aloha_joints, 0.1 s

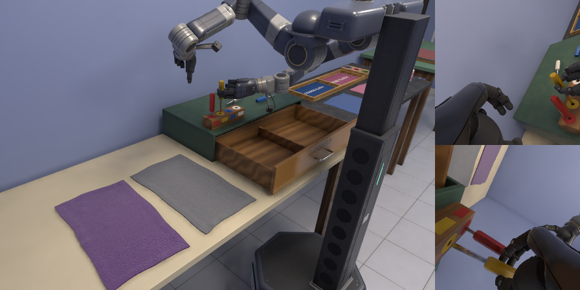R joints 6 56 -104 98 -34 -47 10, 436 200 1057, 96 25 -16, -25 97 3, 18, tips 15 28 125, 24 61 126, 6 62 125, -11 42 56, -22 41 51. L joints 4 111 103 95 -72 -116 -132, 441 368 1157, 23 -21 -95, -70 64 -31, 46, tips 15 -17 124, 24 -77 125, 6 -77 125, -10 -40 66, -21 -39 60. Torso joints 669. Base. Camera -460 1159 1538, 60 -63 -49, -71 -70 4
[0.062, 1.941, 1.806, 1.665, -1.249, -2.018, -2.310, 0.47, 0.015, -0.017, 0.124, 0.024, -0.077, 0.125, 0.006, -0.077, 0.125, -0.010, -0.040, 0.066, -0.021, -0.039, 0.060, 0.107, 0.980, -1.818, 1.718, -0.590, -0.812, 0.176, 0.19, 0.015, 0.028, 0.125, 0.024, 0.061, 0.126, 0.006, 0.062, 0.125, -0.011, 0.042, 0.056, -0.022, 0.041, 0.051, 0.669, 0.000, 0.000, 0.000]

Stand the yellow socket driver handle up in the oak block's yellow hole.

[0.062, 1.941, 1.806, 1.664, -1.249, -2.018, -2.310, 0.48, 0.015, -0.017, 0.124, 0.024, -0.077, 0.126, 0.006, -0.077, 0.125, -0.010, -0.040, 0.066, -0.020, -0.039, 0.060, 0.111, 0.966, -1.823, 1.707, -0.613, -0.805, 0.188, 0.03, 0.017, 0.043, 0.121, 0.022, 0.052, 0.123, 0.006, 0.056, 0.123, -0.011, 0.043, 0.056, -0.021, 0.041, 0.051, 0.669, 0.000, 0.000, 0.000]
